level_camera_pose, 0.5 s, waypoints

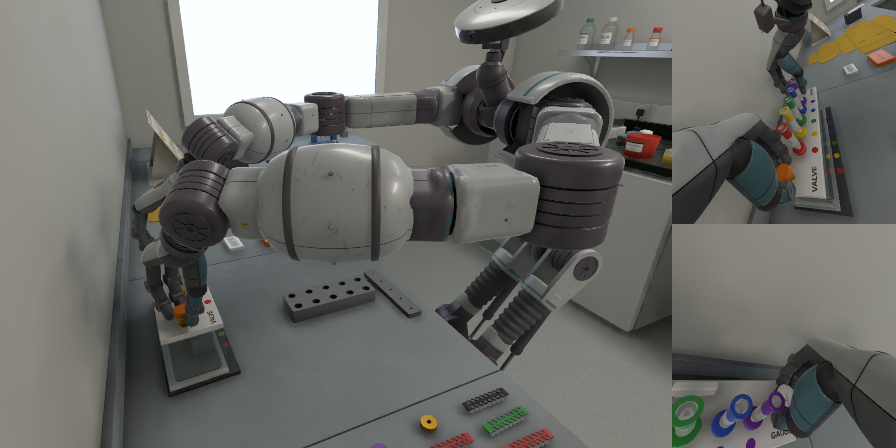R -366 395 777, -2 100 0, -100 -2 9, 35, tips 21 30 153, 35 85 155, 9 86 154. L -252 397 552, -2 100 0, 81 2 -58, 24, tips 21 -35 153, 33 -80 154, 9 -78 155. Base. Camera 544, 0 40 92, 100 -1 0
R408599444498600500400498509035t500500500i500500500m500500500 L437599388498600500581502442024t500500500i500500500m500500500 B500500500

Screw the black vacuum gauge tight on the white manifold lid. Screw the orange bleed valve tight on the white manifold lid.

R409599444499600500400499507045t500495500i499506500m500504500 L437599388498600500583502444035t501504500i500495500m500492499
